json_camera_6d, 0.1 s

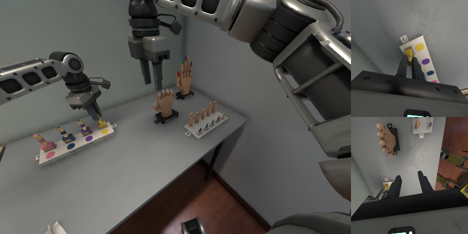R -70 -105 361, 0 76 65, 72 45 -53, 44. L -330 -5 492, 0 76 65, -2 65 -76, 13. Base. Head -16 41. Camera 402, 0 -76 -65
{"right": {"position": [-0.070, -0.105, 0.361], "rotation": [0.695, -0.467, 0.547, 0.719, 0.454, -0.526], "gripper": 0.044}, "left": {"position": [-0.330, -0.005, 0.492], "rotation": [1.000, 0.013, -0.018, -0.022, 0.648, -0.761], "gripper": 0.013}, "base": [0.000, 0.000, 0.000], "head": [-0.278, 0.709]}

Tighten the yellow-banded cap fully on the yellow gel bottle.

{"right": {"position": [-0.070, -0.106, 0.361], "rotation": [0.695, -0.468, 0.547, 0.719, 0.454, -0.525], "gripper": 0.044}, "left": {"position": [-0.330, -0.004, 0.492], "rotation": [0.919, 0.258, -0.299, -0.395, 0.602, -0.694], "gripper": 0.000}, "base": [0.000, 0.000, 0.000], "head": [-0.277, 0.709]}
